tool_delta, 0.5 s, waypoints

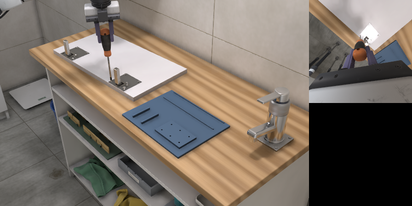R -189 581 1234, 1 100 0, 99 -1 15, 31. Camera 778, -2 57 82, 100 4 0

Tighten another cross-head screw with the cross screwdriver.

R503497501500500634491
